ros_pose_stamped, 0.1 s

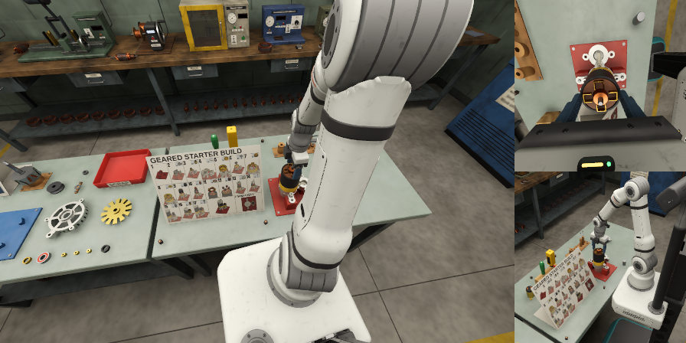R 397 -118 203, 1 1 -100, -99 11 0, 71. Base. Head -15 53. Camera -4 131 782, 58 -15 -80, -26 -97 0
pose: {position: {x: 0.3966, y: -0.1179, z: 0.2028}, orientation: {x: -0.669, y: 0.744, z: 0.000, w: 0.004}}
gripper: {position: 0.0707}
base: {forward: 0.0000, left: 0.0000, turn_left: 0.000}
head: {pan: -0.261, tilt: 0.926}

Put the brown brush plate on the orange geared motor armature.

pose: {position: {x: 0.4065, y: -0.1174, z: 0.2302}, orientation: {x: -0.659, y: 0.752, z: -0.001, w: 0.005}}
head: {pan: -0.259, tilt: 0.925}
